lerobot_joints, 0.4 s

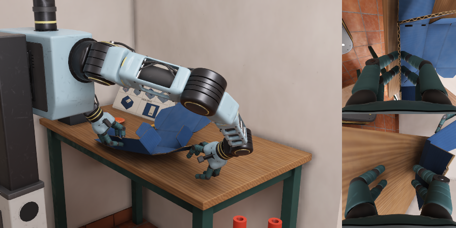R joints 63 75 -103 88 -26 52 65, 411 -285 65, 11 80 -59, 8 58 81, 56, tips 19 -36 131, 19 36 131, -19 36 131, -19 -36 131. L joints 72 35 -117 134 14 -77 -68, 347 43 81, 55 -20 -81, 82 -2 57, 0, tips 19 7 130, 19 -5 130, -19 -4 130, -19 9 130. Torso joints 751. Base. Camera -605 -1077 611, 71 64 -28, 67 -74 0
{"right_j1.pos": 62.9, "right_j2.pos": 75.5, "right_j3.pos": -102.8, "right_j4.pos": 87.6, "right_j5.pos": -25.6, "right_j6.pos": 51.9, "right_j7.pos": 65.0, "right_grip.pos": 50, "right_thumb_x.pos": 18.7, "right_thumb_y.pos": -36.1, "right_thumb_z.pos": 130.7, "right_index_x.pos": 18.6, "right_index_y.pos": 35.9, "right_index_z.pos": 130.9, "right_middle_x.pos": -18.6, "right_middle_y.pos": 36.3, "right_middle_z.pos": 130.8, "right_ring_x.pos": -18.6, "right_ring_y.pos": -35.7, "right_ring_z.pos": 131.0, "left_j1.pos": 71.5, "left_j2.pos": 35.0, "left_j3.pos": -117.3, "left_j4.pos": 134.4, "left_j5.pos": 14.4, "left_j6.pos": -77.3, "left_j7.pos": -67.5, "left_grip.pos": 0, "left_thumb_x.pos": 18.6, "left_thumb_y.pos": 7.0, "left_thumb_z.pos": 130.1, "left_index_x.pos": 18.6, "left_index_y.pos": -5.4, "left_index_z.pos": 130.0, "left_middle_x.pos": -18.6, "left_middle_y.pos": -3.9, "left_middle_z.pos": 130.1, "left_ring_x.pos": -18.6, "left_ring_y.pos": 8.5, "left_ring_z.pos": 129.8, "t1.pos": 750.9, "forward.pos": 0.0, "left.pos": 0.0, "turn_left.pos": 0.0}

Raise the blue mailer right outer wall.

{"right_j1.pos": 72.9, "right_j2.pos": 77.5, "right_j3.pos": -105.1, "right_j4.pos": 101.7, "right_j5.pos": -45.6, "right_j6.pos": 44.9, "right_j7.pos": 89.3, "right_grip.pos": 50, "right_thumb_x.pos": 18.7, "right_thumb_y.pos": -36.4, "right_thumb_z.pos": 131.4, "right_index_x.pos": 18.6, "right_index_y.pos": 35.7, "right_index_z.pos": 130.9, "right_middle_x.pos": -18.6, "right_middle_y.pos": 36.5, "right_middle_z.pos": 130.7, "right_ring_x.pos": -18.6, "right_ring_y.pos": -36.4, "right_ring_z.pos": 131.1, "left_j1.pos": 68.4, "left_j2.pos": 23.4, "left_j3.pos": -119.1, "left_j4.pos": 124.5, "left_j5.pos": 16.7, "left_j6.pos": -84.6, "left_j7.pos": -68.2, "left_grip.pos": 0, "left_thumb_x.pos": 18.5, "left_thumb_y.pos": -16.2, "left_thumb_z.pos": 116.8, "left_index_x.pos": 18.6, "left_index_y.pos": 27.2, "left_index_z.pos": 105.3, "left_middle_x.pos": -18.6, "left_middle_y.pos": 29.7, "left_middle_z.pos": 104.1, "left_ring_x.pos": -18.6, "left_ring_y.pos": -23.5, "left_ring_z.pos": 106.9, "t1.pos": 751.0, "forward.pos": 0.0, "left.pos": 0.0, "turn_left.pos": 0.0}
